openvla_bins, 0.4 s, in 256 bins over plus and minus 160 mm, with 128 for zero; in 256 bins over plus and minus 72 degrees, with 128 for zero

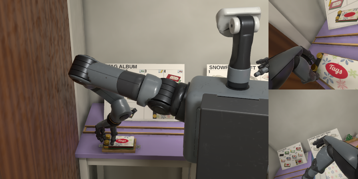R 502 -82 1533, -79 33 51, 38 -38 84, 96, tips 17 -13 122, 29 106 123, 6 107 125, -18 107 121. L -122 231 1739, 1 91 42, 78 25 -57, 38, tips 16 -19 123, 26 -73 125, 6 -73 125, -13 -40 66. Base. Camera 1787, -1 -91 -42

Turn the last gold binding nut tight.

128 128 128 128 128 128 255 128 128 128 128 128 128 128 128 128 128 128 128 128 126 128 128 103 116 80 128 127 128 128 129 128 128 129 128 128 128 128 128 128 128
